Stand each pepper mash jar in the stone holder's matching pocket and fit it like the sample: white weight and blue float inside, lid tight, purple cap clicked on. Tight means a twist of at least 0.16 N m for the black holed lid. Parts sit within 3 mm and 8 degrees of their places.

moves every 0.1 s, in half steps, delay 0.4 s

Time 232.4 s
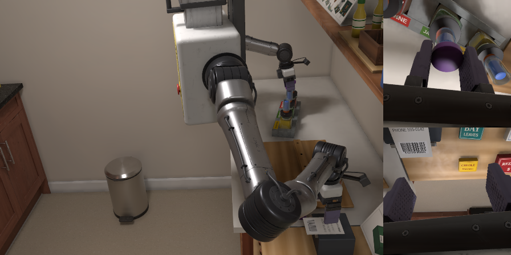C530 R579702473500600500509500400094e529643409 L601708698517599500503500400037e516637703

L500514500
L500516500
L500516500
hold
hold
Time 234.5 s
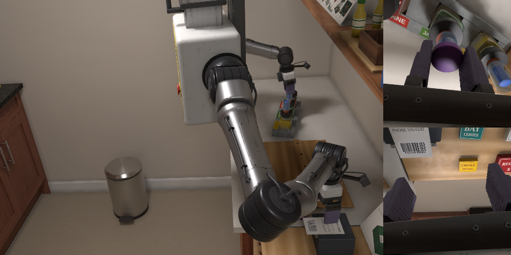C530 R579702473500600500509500400094e529643409 L601712698515599501503500400037e517640702

L500502500
L500506500
L499508498
L497508499498500501517
hold
hold
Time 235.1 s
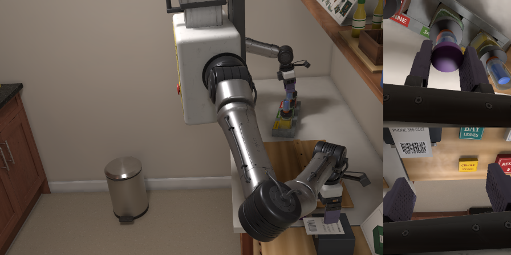C530 R579702473500600500509500400094e529643409 L601711698515599501503500400037e517639702

hold
hold
hold
L502496499
L500476496500504500500
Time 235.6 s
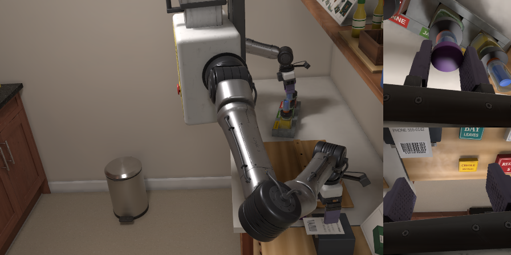C530 R579702473500600500509500400094e529643409 L601712698515599500503500400043e517640702

L498458487502508499500
L494458465504520500500
L492474437505534502500
L488490408506550504500
L485500387509562505500
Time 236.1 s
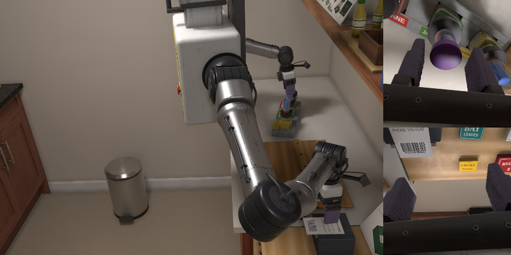C530 R579702473500600500509500400094e529643409 L601710697514599500502499400054e517639702

L483506370509572505500
L482510367508574503500
L482518367506574504500
L482528367506574504500
L483536366506574504500
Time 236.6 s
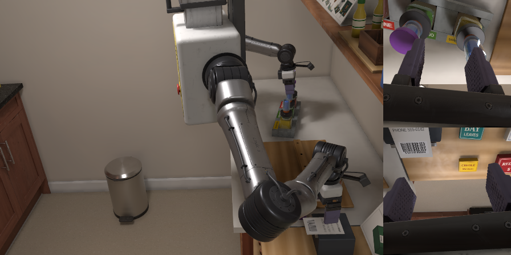C530 R579702473500600500509500400094e529643410 L598704679513599501468505405054e517638703

L483538368506568504500
L482540371504550505500
L483538370504532503500
L483538368502514504500
L483538368
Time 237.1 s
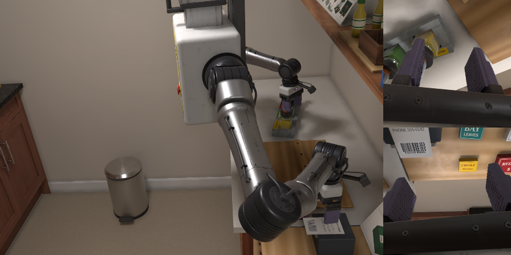C530 R579702473500600500509500400094e529643410 L594709645510599500416509446054e526652695

L483540370499500503500
L481540369499500503500
L481540369499500503500
L481538369500500504500
L483538370
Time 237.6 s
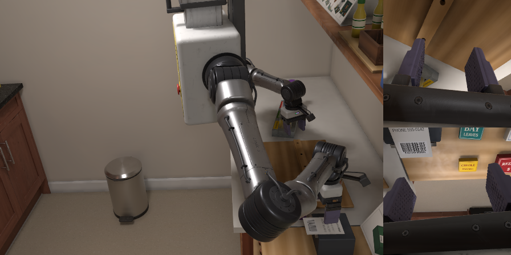C530 R579702473500600500509500400094e529643410 L589719611507600501405507471054e538671677

L483538368499500503500
L481538369499500503500
L481538369499500503500
L483538370499500503500
L483538370499500503500
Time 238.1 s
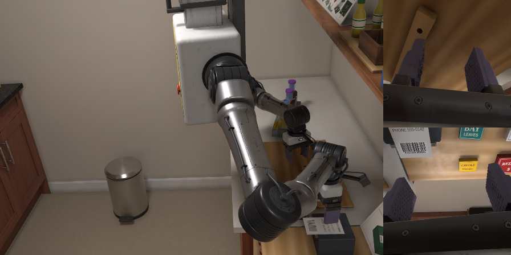C530 R579702473500600500509500400094e529643410 L584730577504600500404504471054e546687650

L483536375499500503500
L484532385499500503500e504496394
L487528413
L493522444
L496514473
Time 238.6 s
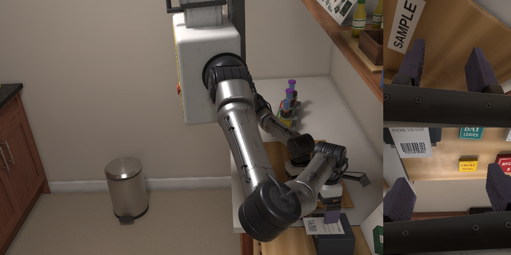C530 R579702473500600500509500400094e529643410 L579740543502600500404502471054e549694619

hold
hold
hold
hold
hold
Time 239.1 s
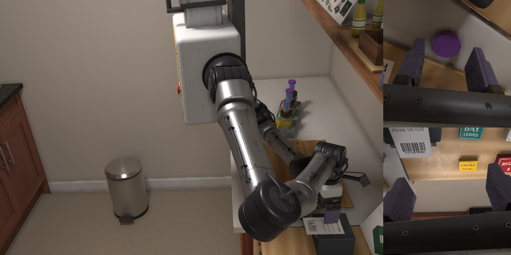C530 R579702473500600500509500400094e529643410 L576747523500600500404500471054e549693599

L501512502
L501526502
L501530502
L501524502500500500460
L501514502500500500460
L500506500500500500460
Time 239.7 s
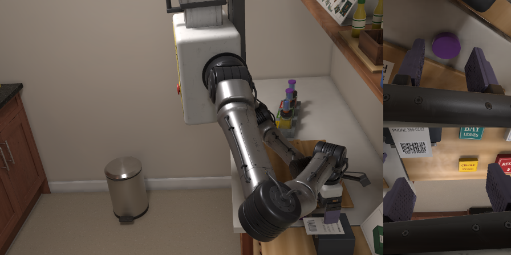C530 R579702473500600500509500400094e529643410 L577747523500600500404500471054e549693599

hold
L500500500500500500460
L500500500500500500460
hold
hold
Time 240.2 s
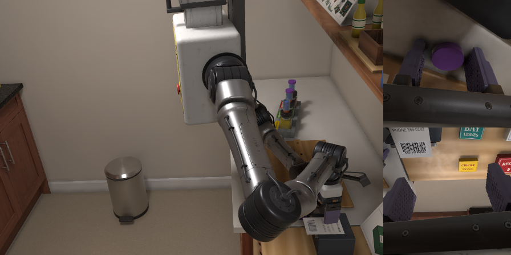C530 R579702473500600500509500400094e529643410 L577753523500600500404500471049e548693599

L500496500
L501476506
L502454519
L505448547
L508456576500498500500
L510462607
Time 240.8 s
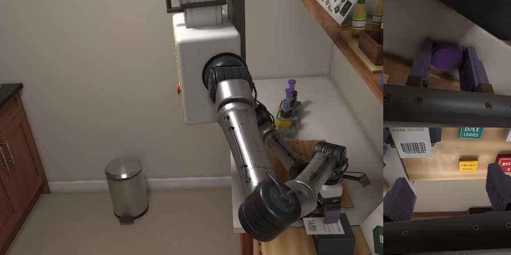C530 R579702473500600500509500400094e529643410 L577752523500600500404500471037e548693599

L511462624501498502500
L513462632501498502500
L513462632
L513464632501498502500e492474620
L513464632e489466619
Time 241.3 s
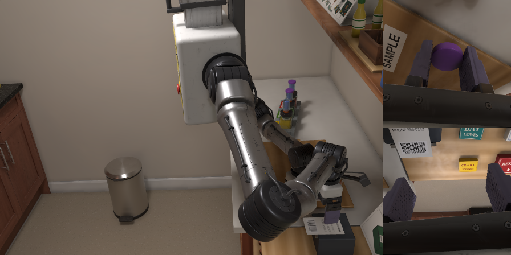C530 R579702473500600500509500400094e529643410 L578741538501600500405501470037e549694614

L514462633500498500500
L513462632500498500500
L513462632
L515462631501498502500
L514462629501496502500
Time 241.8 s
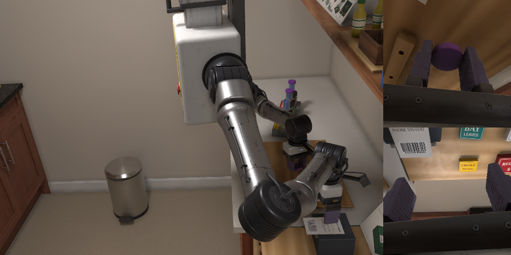C530 R579702473500600500509500400094e529643409 L582731571500600500405500468037e546689645

L512462630
L512462630502498499500
L513462632
L515462631500498500500
L513462632
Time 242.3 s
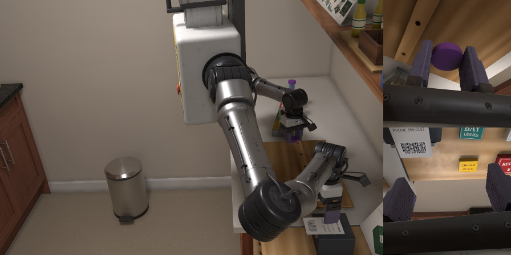C530 R579702473500600500509500400094e529643409 L585721605500600499406499466037e539675673

L512462630500496500500
L512464630
L514472624
L513484614500498500500
L508504585
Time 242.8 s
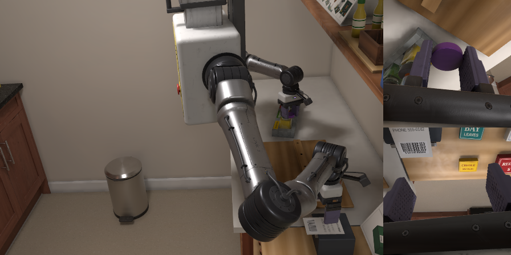C530 R579702473500600500509500400094e529643409 L589711639500600500406500465037e528655693

L504518554
L502518521502500499500
hold
hold
hold
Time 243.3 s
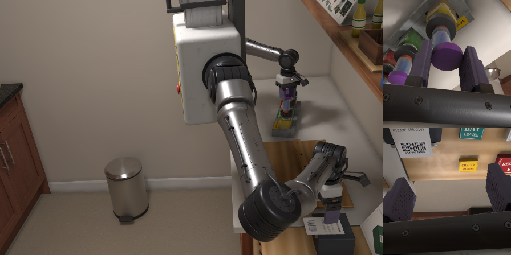C530 R579702473500600500509500400094e529643409 L592705669500600499407500463037e520640702

L500504500
L499506498
L499510498
L500512500
L500514500
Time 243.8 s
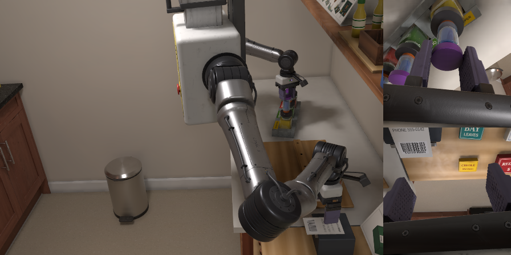C530 R579702473500600500509500400094e529643410 L592708672500600500407500463037e519640702

L500516500
L500516500
L500514500
L500510500
hold
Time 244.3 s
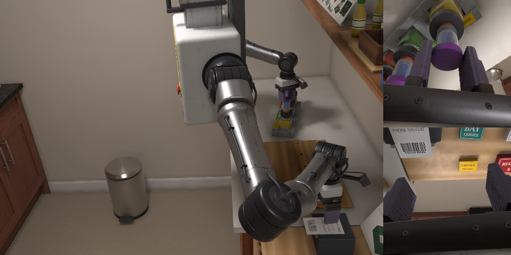C530 R579702473500600500509500400094e529643410 L592711672500600500407500463037e519641701

hold
L499514498
L499518498
L499522498
L499524498
hold
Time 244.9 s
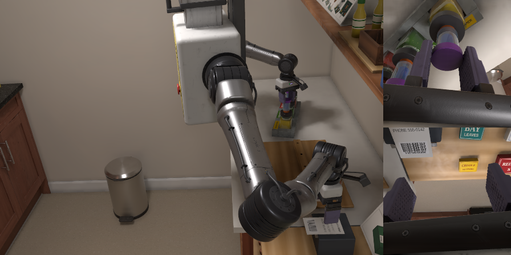C530 R579702473500600500509500400094e529643410 L592712672500600500407500463037e520642701

hold
L497516499
L496508497
L499498498
L499490498
L499488498498500501500
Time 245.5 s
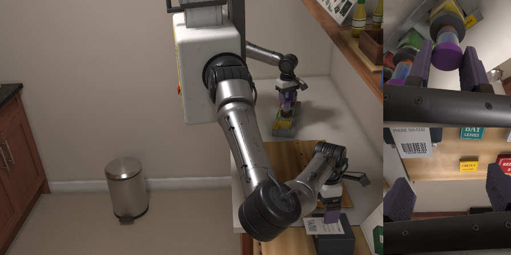C530 R579702473500600500509500400094e529643410 L593712672500600500407500463037e520642701

hold
hold
hold
hold
L500506500
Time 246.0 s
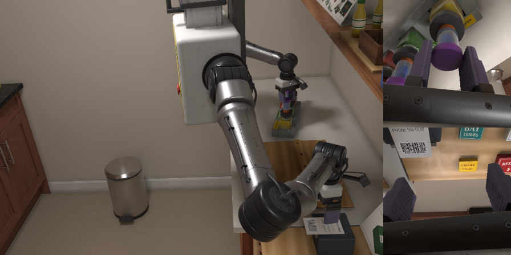C530 R579702473500600500509500400094e529643409 L592711672500600500407500463037e519642701

L500510500
L500510500
L500506500500500500517
hold
hold
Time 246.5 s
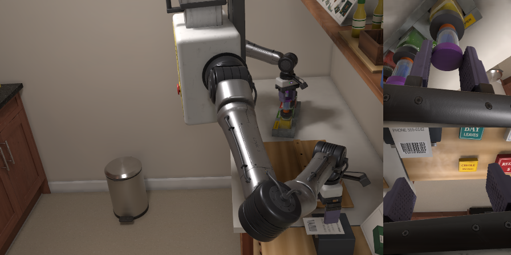C530 R579702473500600500509500400094e529643409 L592711672500600500407500463037e519642701

hold
hold
hold
L500496500
L500474500
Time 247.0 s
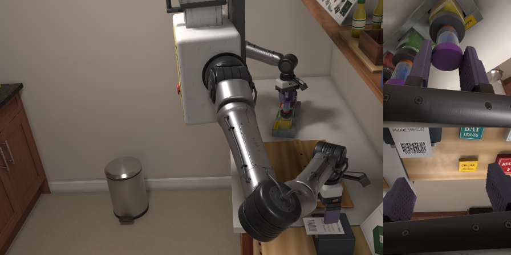C530 R579702473500600500509500400094e529643410 L592712672500600500407500463037e520642701

L498448496
L487436482
L472440465
L466458457
L470476461
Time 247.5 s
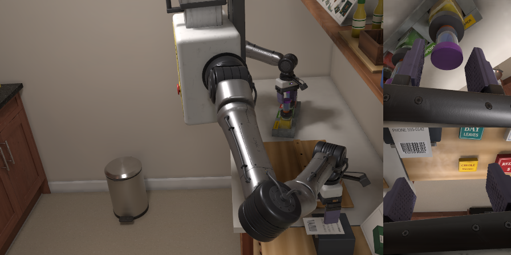C530 R579702473500600500509500400094e529643410 L592711672500600500407500463054e519641701

L481490476
hold
hold
hold
hold
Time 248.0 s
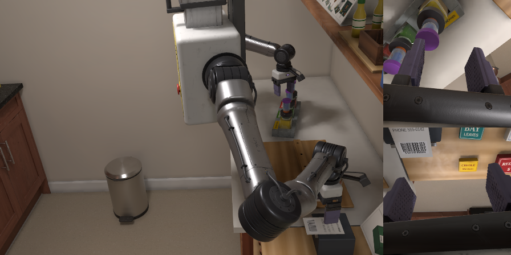C530 R579702473500600500509500400094e529643409 L586698664500600500407500463054e517635704

hold
hold
hold
hold
hold
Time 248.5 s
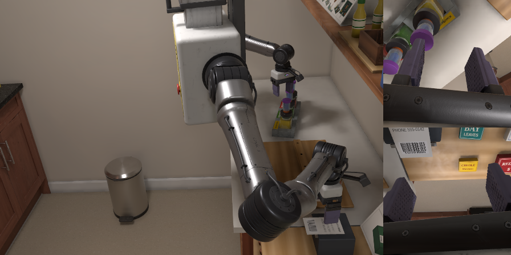C530 R579702473500600500509500400094e529643409 L585697663500600500407500463054e516634704

hold
hold
hold
hold
hold
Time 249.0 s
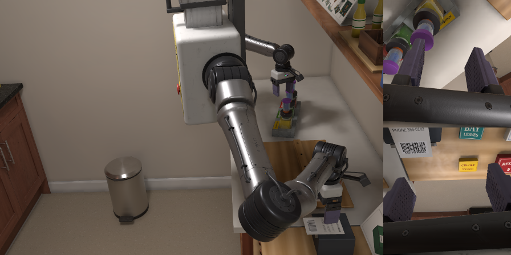C530 R579702473500600500509500400094e529643410 L585697663500600500407500463054e516634704

done
